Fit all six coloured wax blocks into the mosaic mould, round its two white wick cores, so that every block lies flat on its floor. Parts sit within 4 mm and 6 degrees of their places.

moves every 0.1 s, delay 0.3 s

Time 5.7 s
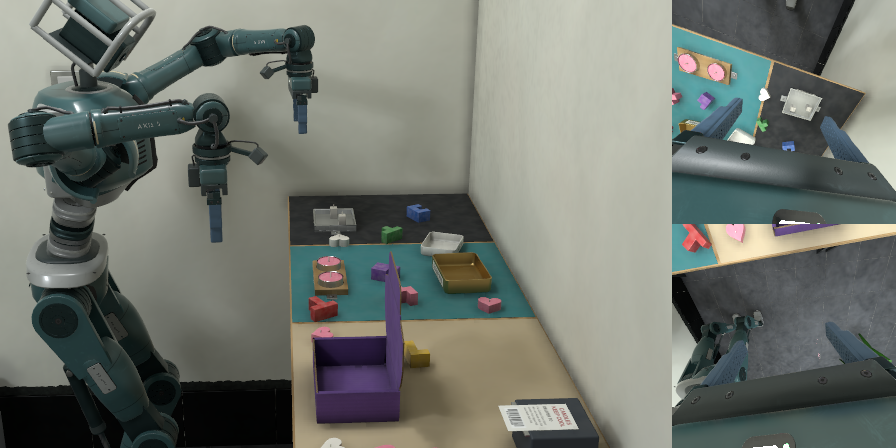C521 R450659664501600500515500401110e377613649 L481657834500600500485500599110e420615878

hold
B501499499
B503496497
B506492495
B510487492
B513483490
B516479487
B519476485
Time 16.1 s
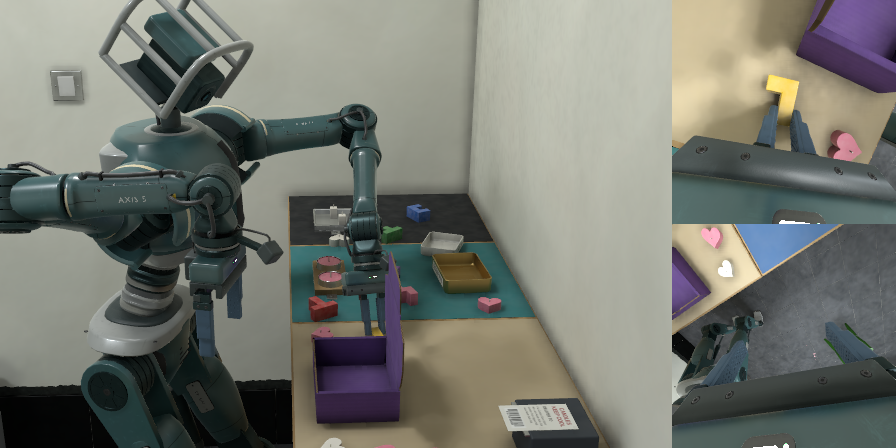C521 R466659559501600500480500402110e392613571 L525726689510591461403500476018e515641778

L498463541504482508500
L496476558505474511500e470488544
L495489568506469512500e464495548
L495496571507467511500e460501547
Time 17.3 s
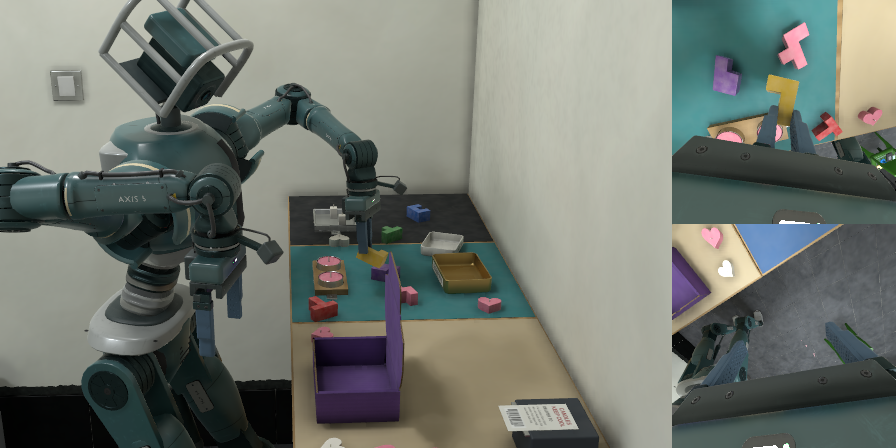C521 R466659559501600500480500402110e392613571 L521705753506599488473490404018e477638818

L495499573509465501500e461520506
L495499573509465500500e466520503
L495499573510465499500e472517501
L495499574510465498500e476512500
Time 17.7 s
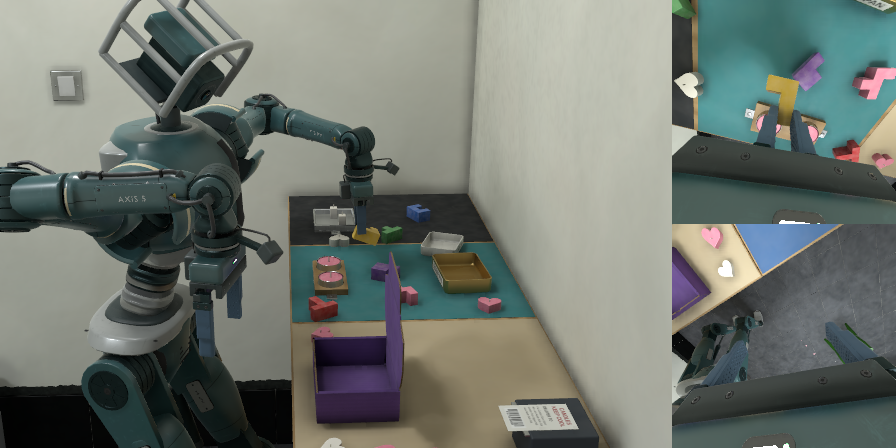C521 R466659559501600500480500402110e392613571 L519705782504600502522501402018e457647825

L495498574510465496500e479510499
L495498574511465495500e484507499
L495498573511465494500e489505499
L495498573511466493500e493505499
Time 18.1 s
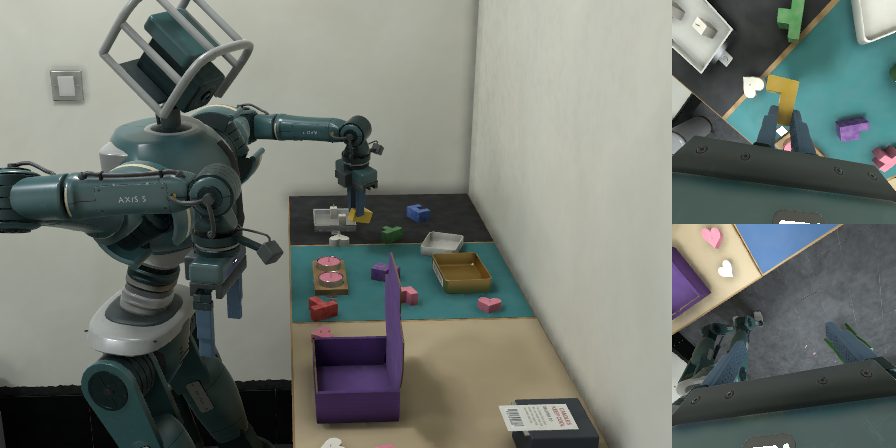C521 R466659559501600500480500402110e392613571 L516704811502599515566510425018e445654825

L496498574511467491500
L495502572511468491500
L495514563510472491500e502501500
L497524550508478492500
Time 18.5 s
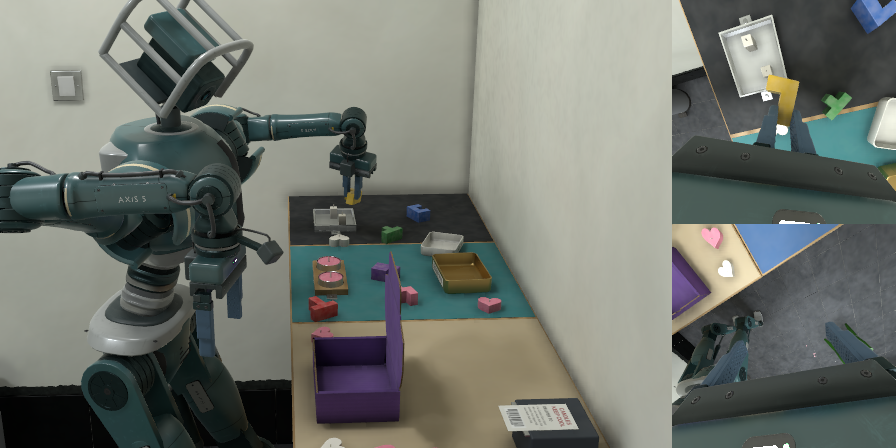C521 R466659559501600500480500402110e392613571 L514703841500596528594510466018e439657825

L498527531506486495500
L499523515
L500514505
L500505502
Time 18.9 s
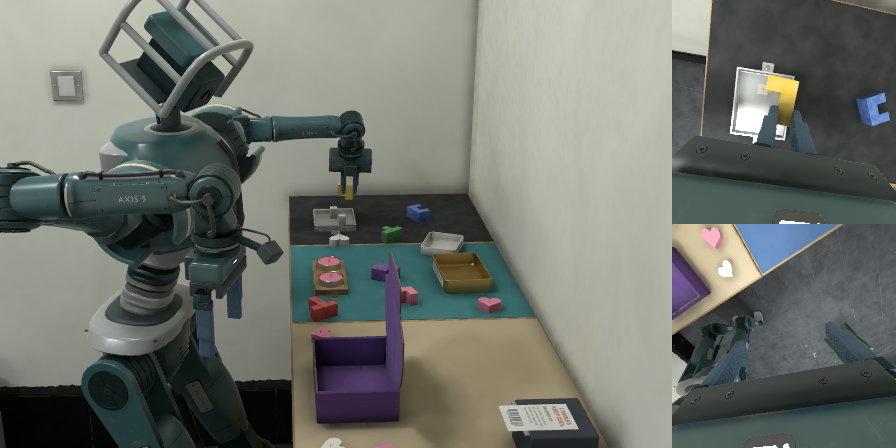C521 R466659559501600500480500402110e392613571 L512710864498592538600501503018e440657825

hold
hold
L500504501500499499500
L500508502
L500509502501499499500
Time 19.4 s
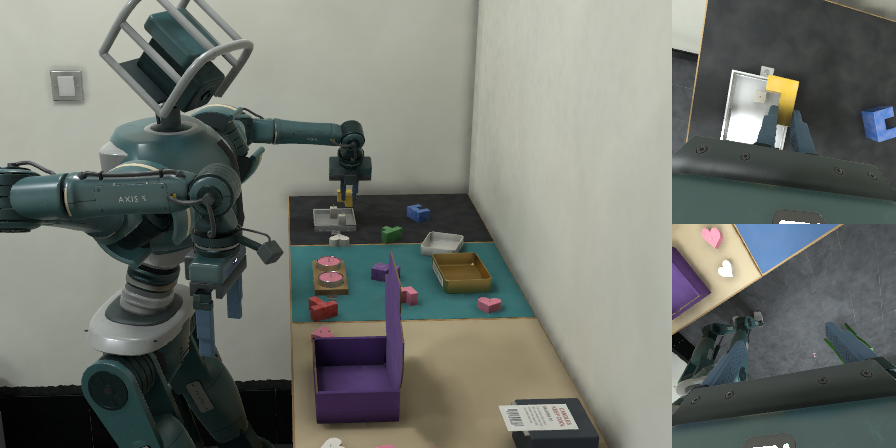C521 R466659559501600500480500402110e392613571 L512715866498592540600500506018e441656825

L500508501
L500508500
L500509500
L501511500
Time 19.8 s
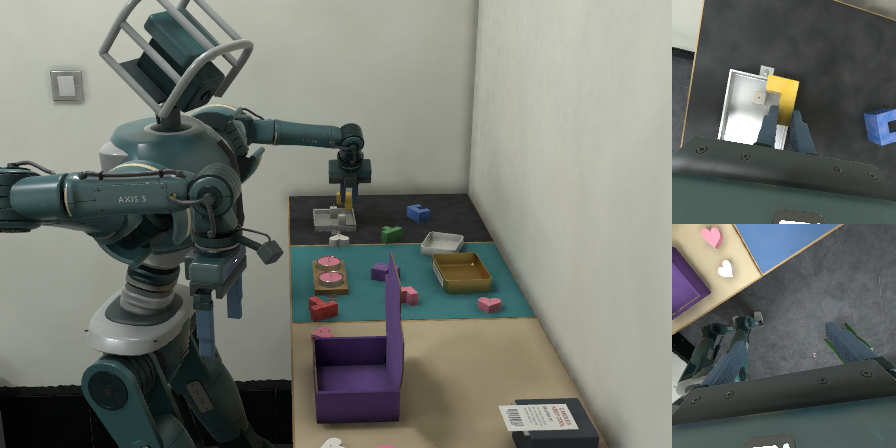C521 R466659559501600500480500402110e392613571 L512717867498591541600499507018e441656825

L500513500e503502500
L500513500e503501500
L500510500e502499500
Le501498500
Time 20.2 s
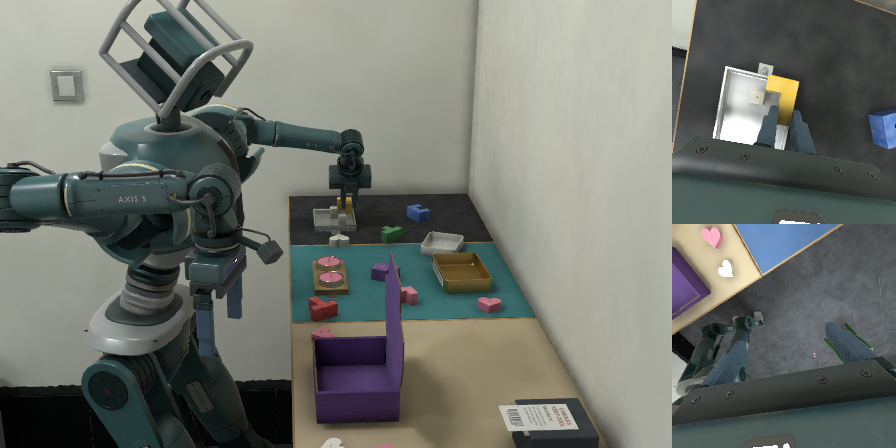C521 R466659559501600500480500402110e392613571 L512721867498591541600499507018e442656825

L500502500
hold
hold
L500501500499500500510
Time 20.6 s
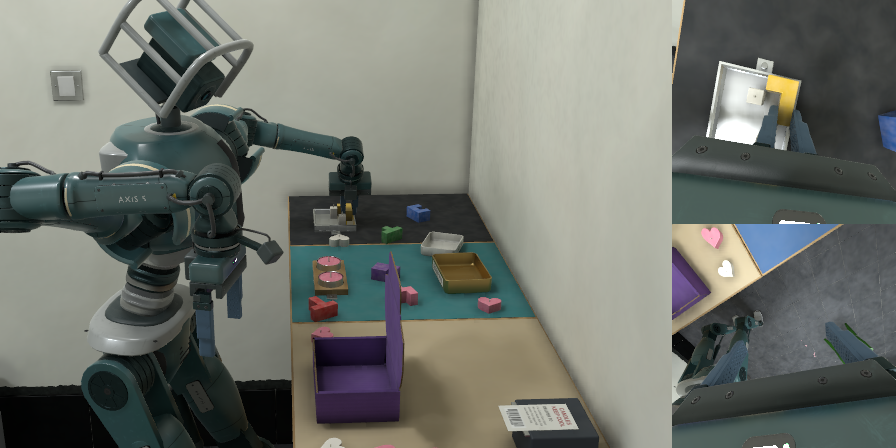C521 R466659559501600500480500402110e392613571 L512725867498591541600499507018e443656825

L500501500499500500506
L500501500500500500500
hold
hold
hold
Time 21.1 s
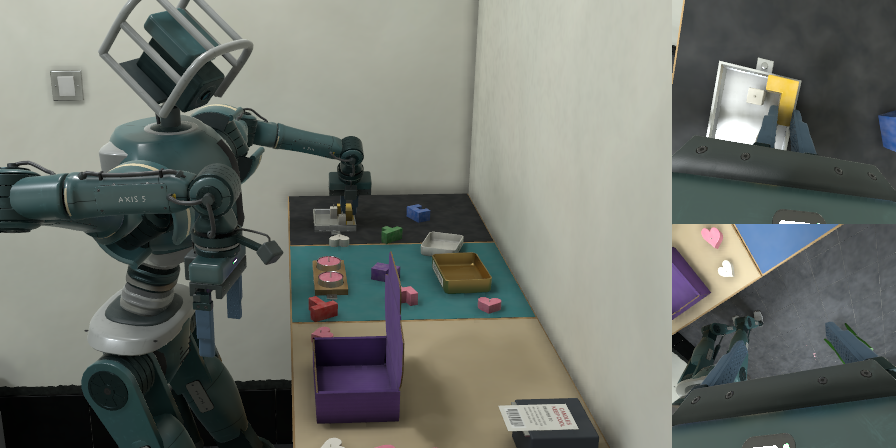C521 R466659559501600500480500402110e392613571 L512725867498591540600499507018e443656825

hold
hold
hold
hold
